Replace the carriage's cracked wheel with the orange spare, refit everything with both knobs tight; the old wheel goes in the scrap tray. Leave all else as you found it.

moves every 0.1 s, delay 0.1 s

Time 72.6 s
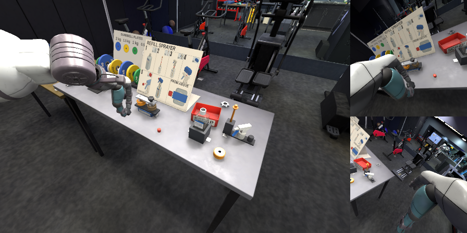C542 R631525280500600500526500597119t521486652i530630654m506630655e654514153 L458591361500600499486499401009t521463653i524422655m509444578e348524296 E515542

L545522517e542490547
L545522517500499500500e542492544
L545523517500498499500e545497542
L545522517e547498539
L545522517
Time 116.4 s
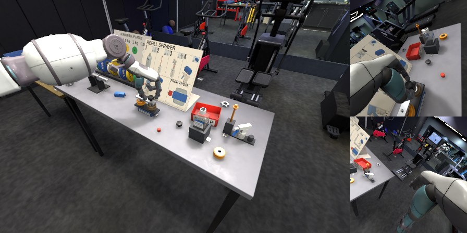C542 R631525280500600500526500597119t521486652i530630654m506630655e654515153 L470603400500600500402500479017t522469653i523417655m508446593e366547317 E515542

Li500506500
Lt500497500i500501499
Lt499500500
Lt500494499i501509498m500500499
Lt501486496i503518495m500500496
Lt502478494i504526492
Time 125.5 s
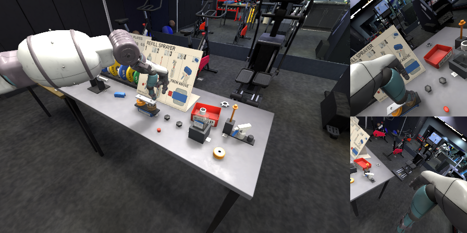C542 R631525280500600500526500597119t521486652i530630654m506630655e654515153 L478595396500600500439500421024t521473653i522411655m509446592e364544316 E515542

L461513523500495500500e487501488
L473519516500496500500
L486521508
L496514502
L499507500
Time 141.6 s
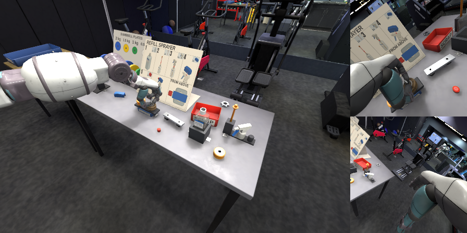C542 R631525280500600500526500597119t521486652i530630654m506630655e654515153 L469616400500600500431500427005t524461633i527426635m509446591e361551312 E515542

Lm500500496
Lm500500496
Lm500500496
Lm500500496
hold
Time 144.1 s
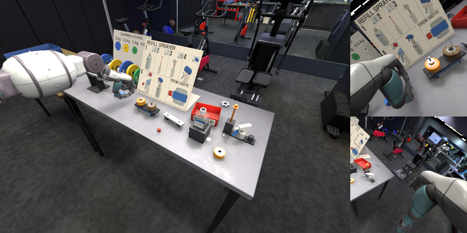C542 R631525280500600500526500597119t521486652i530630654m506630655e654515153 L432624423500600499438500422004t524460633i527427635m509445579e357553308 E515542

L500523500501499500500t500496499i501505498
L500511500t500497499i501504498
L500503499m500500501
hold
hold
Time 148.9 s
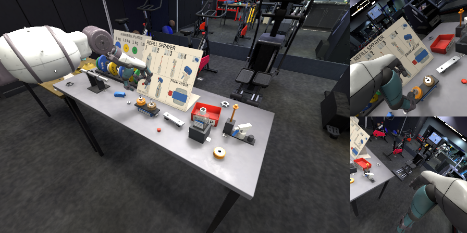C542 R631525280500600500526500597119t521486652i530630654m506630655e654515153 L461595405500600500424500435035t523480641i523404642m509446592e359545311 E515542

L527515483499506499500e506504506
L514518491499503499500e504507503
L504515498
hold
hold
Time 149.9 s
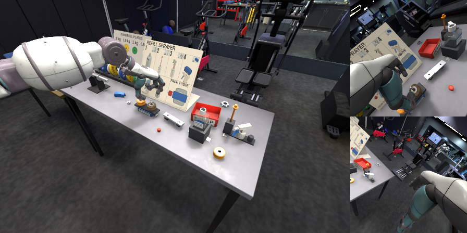C542 R631525280500600500526500597119t521486652i530630654m506630655e654515153 L470602399500600500419500441037t523481641i523402643m509446594e361548313 E515542

Lt496527510i504474509m497445556
Lt495523505i506479503m498435543
Lt500515500i505490499m499445520
Lt501507499i503496499m500470503
Lm500486500
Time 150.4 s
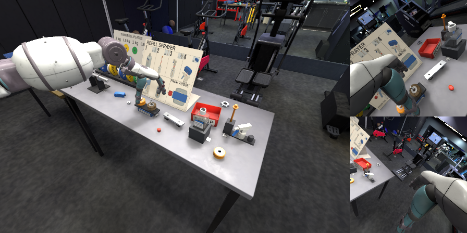C542 R631525280500600500526500597119t521486652i530630654m506630655e654515153 L470602399500600500419500441116t521512652i529372654m506379655e361548313 E515542

hold
Lt500499501i500501501m500500499
L500506500t500495501i500508501m500505500
L499514500t500492501i500512501m500509500
L499523500t500489501i500513500m500510500
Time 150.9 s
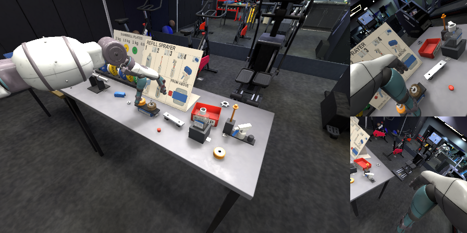C542 R631525280500600500526500597119t521486652i530630654m506630655e654515153 L470603399500600500419500441116t522511652i530376655m506374654e361549313 E515542

L499527500t500488501i500511500m500511500
L499526500i500511500m500511500
L499520500i500511500m500511500
L500511500t499499498i500511500m500511500
Lt499496499i500511500m500511500
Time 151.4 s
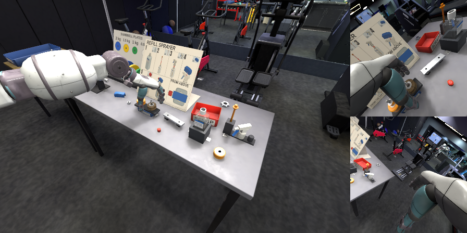C542 R631525280500600500526500597119t521486652i530630654m506630655e654515153 L470615399500600499419500441085t522497654i530395654m506391654e361553312 E515542

Lt500492499i500505500m500511500
L500500500t500490500i500504500m500505500
Lt500489500m500504500
Lt500499500i500501500m500501500
Lt500497500i500504500m500503500
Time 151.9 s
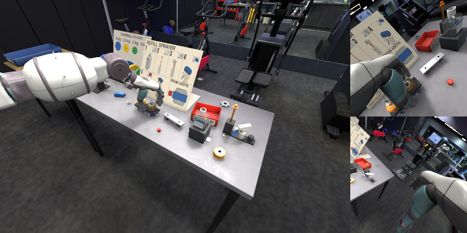C542 R631525280500600500526500597119t521486652i530630654m506630655e654515153 L470616399500600500419500441065t521487653i529403654m506402654e361553312 E515542

Li500501500m500501500
Lt500495500
Lt500498500i500501500m500501500
Lt500492500i500506500m500503500
Lt500498500i500502500m500502500
Lt500495500i500504500m500505500
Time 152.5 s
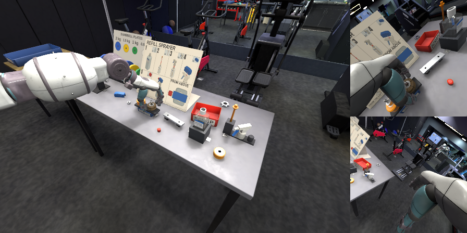C542 R631525280500600500526500597119t521486652i530630654m506630655e654515153 L470616399500600500419500441054t521481653i529408655m506405654e361553312 E515542

Lt500496500i500505500m500505500
Li500505500
Lt500496500i500505500m500505500
Lt500496500i501500500m500505500
Lt500496500m500505500
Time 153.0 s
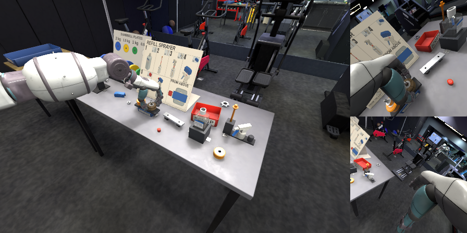C542 R631525280500600500526500597119t521486652i530630654m506630655e654515153 L470616399500600500419500441043t522475653i529413655m506412654e361553312 E515542

Lt500495500i500499500m500501500
Lt500495499i500504499m500501499
Lt501487497i499510498m500504498
Lt501479495i500515497m500508498
Lt501483496i500512497m500507498
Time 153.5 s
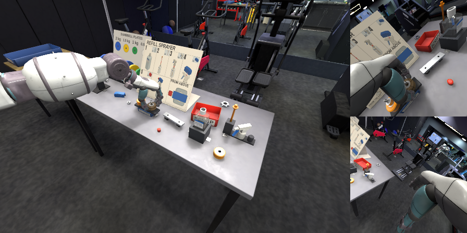C542 R631525280500600500526500597119t521486652i530630654m506630655e654515153 L470616399500600500419500441038t522472653i530413654m506413654e361553312 E515542

Lt501486497i500510498
Lm500506498
hold
hold
L500492500
L500485500e500493501
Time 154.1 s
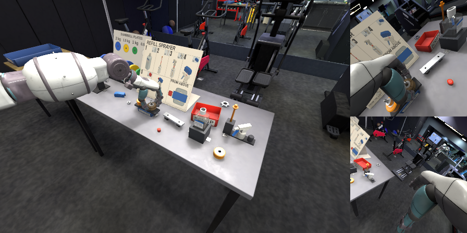C542 R631525280500600500526500597119t521486652i530630654m506630655e654515153 L470616399500600500419500441037t522472653i530414654m505414654e361553312 E515542

L500480500t501484497i499510498e499489501
L499480500t501486497
L499479500t501484497
L500479500t501482496i500512497m501507498
L501478500500501500500t501480495i500513497
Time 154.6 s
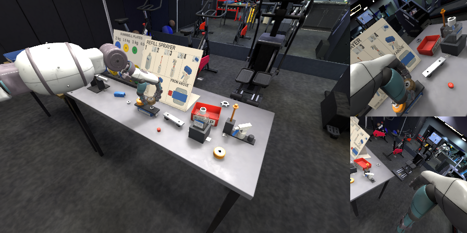C542 R631524280500600500526500597119t521486652i530630654m506630655e654515153 L469605399500600500420500441037t522472653i530414654m505414654e360548312 E515542

L505477499500502500500t501478495i500514497m501508498
L518477498500506500500
L533480496500511501500t502479495
L546488495500515500500e529497525
L552496495500516500500e534499527
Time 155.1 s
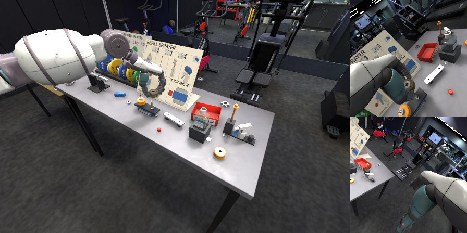C542 R631524280500600500526500597119t521486652i530630654m506630655e654515153 L479594398500600500413500450037t521472653i530415655m506414654e368546319 E515542

L553500495500517500500e537503527
L553499495500517500500e539504526
L553500494500517500500e541504525
L553500493500517500500e544505524
L553500494500517500500e545505522
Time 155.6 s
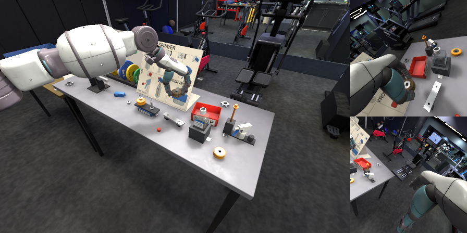C542 R631524280500600500526500597119t521486652i530630654m506630655e654515153 L503594395500600500403500475037t521472653i530415655m506414654e384547330 E515542

L553500494500517500500e548505521
L552504494500517500500e549505519
L549509495500517499500e548507516
L538523496500515500500
L525534498500512500500
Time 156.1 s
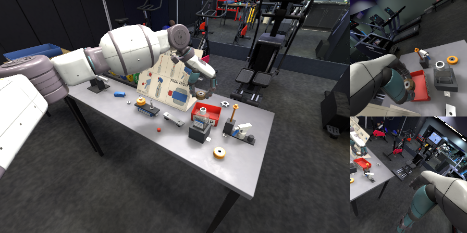C542 R631524280500600500526500597119t521486652i530630654m506630655e654515153 L532597392500600500400500509037t521472653i530415655m506414654e413552341 E515542

L511534499500507500500t504479495m500508497
L503524500501504499500
L499511500
hold
hold
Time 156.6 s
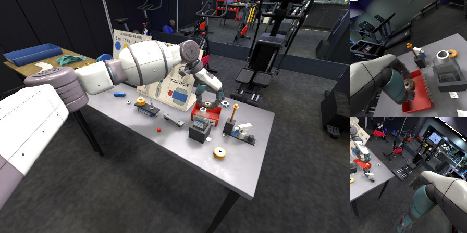C542 R631524280500600500526500597119t521486652i530630654m506630655e654515153 L537609392500600500402500519037t522472653i530415655m506415654e417558341 E515542

L500500500
L500502500
L500508501
L501516502
L501525502e504508500
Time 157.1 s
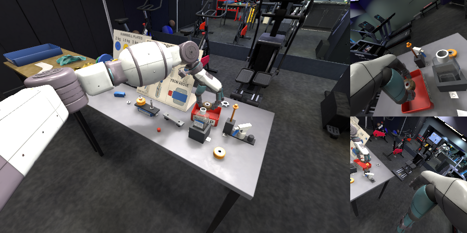C542 R631524280500600500526500597119t521486652i530630654m506630655e654515153 L537611392500600500402500519037t522472653i530415655m506415654e418560341 E515542

L501529502
L500525501
L500518500
L500508500500500500500
hold
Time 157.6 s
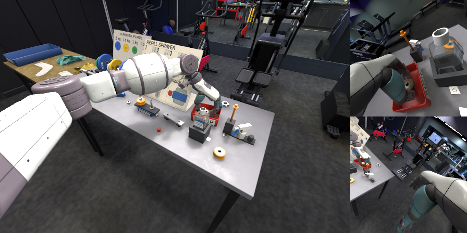C542 R631524280500600500526500597119t521486652i530630654m506630655e654515153 L537622393500600500402500519037t522472653i530415655m506415654e418564340 E515542

hold
hold
L500501500t501478495i499514496
L500504500
L500506500
L500506500
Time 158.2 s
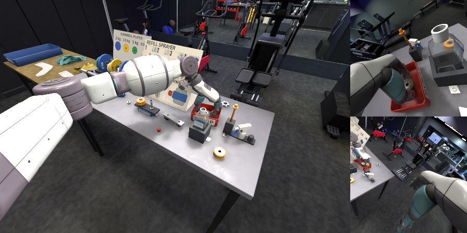C542 R631524280500600500526500597119t521486652i530630654m506630655e654515153 L537625393500600500402500519037t521472653i530415654m506415654e419565340 E515542

L500505500
L500500500
hold
hold
L500500500
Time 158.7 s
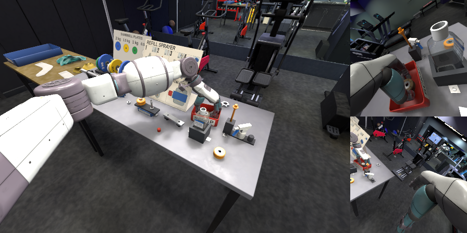C542 R631524280500600500526500597119t521486652i530630654m506630655e654515153 L537625393500600500402500519037t521472653i530415654m506415654e419566340 E515542

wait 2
Lt502487497i500508498m500504499
Lt500498500i500501500m500501500
Lt500501500i500499500m500499500
hold
Lt500500499i500499500m500499500
Lt500501500i500499500m500499500
Lt500504500i500496500m500496500
Lt500507500i500491500m500491500
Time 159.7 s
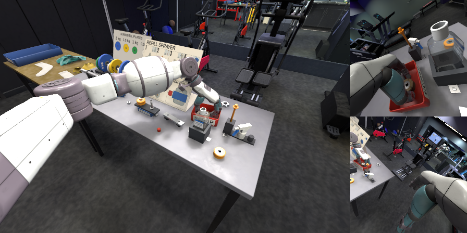C542 R631524280500600500526500597119t521486652i530630654m506630655e654515153 L537625393500600500402500519043t521475653i530412654m506412654e419566340 E515542

hold
Lt501503500m500493500
Lm500495500
hold
L500497500t501503500m500495500
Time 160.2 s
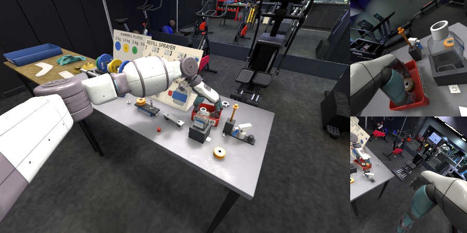C542 R631524280500600500526500597119t521486652i530630654m506630655e654515153 L537625393500600500402500519054t521478653i530404654m506405654e419566340 E515542

L500487500
L500474500t500504501m500497501
L500460500m500500501e497480503
L500451499t499500500m500502500e498475504
L500445500m500503500e499473504
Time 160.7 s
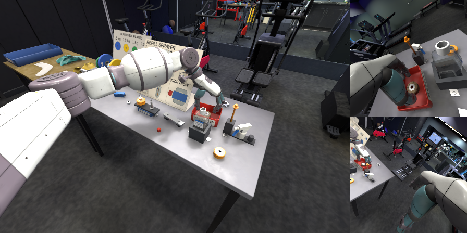C542 R631524280500600500526500597119t521486652i530630654m506630655e654515153 L537610393500600500402500519059t522482654i530404654m506401655e418558342 E515542

L500445499e501474504
L500445500t500499500e503474504
L500447496499499501500e500473502
L501451486500497500500e495475501
L503460473500494500500e487480498
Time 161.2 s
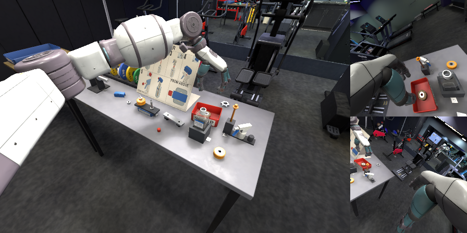C542 R631524280500600500526500597119t521486652i530630654m506630655e654515153 L537585391500600500402500518057t521481653i530404654m506403655e418547343 E515542

L504476459500490500500e478485495
L504490450500488500500
L504498446500487500500
L505501445499487500500
L506501445499487499500e485491495
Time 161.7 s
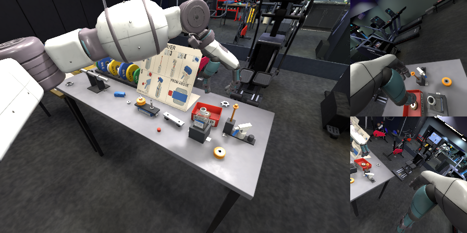C542 R631524280500600500526500597119t521486652i530630654m506630655e654515153 L539576369499600501400499499057t521480653i530404654m506403655e408540341 E515542

L505501445499487499500e487488495
L505502445499487499500e494489497
L505509450500487500500e497494499
L504526460499488500500e502506501
L503539473499489500500e502515501
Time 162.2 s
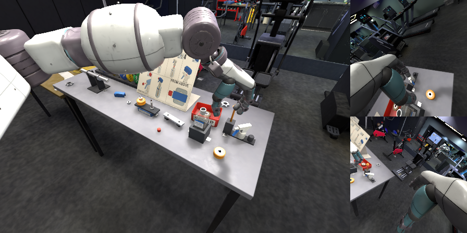C542 R631524280500600500526500597119t521486652i530630654m506630655e654515154 L542580340500600501404500474057t521480653i530404654m506403655e403536339 E515542

L501551487499491500500e501524500
L501552497500493499500e500526499
L500553500500494500500
L499548500500495500500
L500535500500496500500
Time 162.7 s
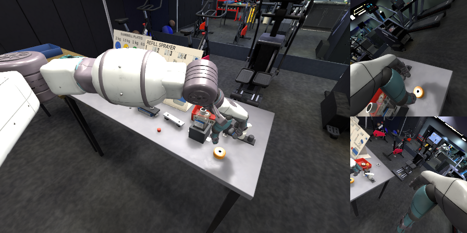C542 R631525280500600500526500597119t521486652i530630654m506630655e654515153 L543604336500600499408500462057t521480653i530404654m506403655e404547339 E515542

L500523500
L500510500
L500503500
hold
hold
L501508501500499500500
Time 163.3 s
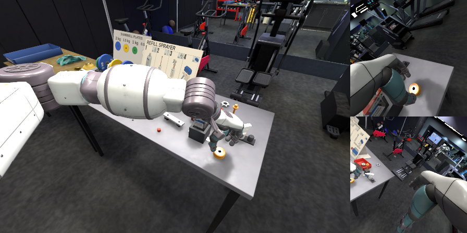C542 R631525280500600500526500597119t521486652i530630654m506630655e654515153 L543612336500600499409500460057t521480653i530404654m506403655e404554338 E515542

L502518501e502507500
L501527501
L501528501
L500524500
L500517500
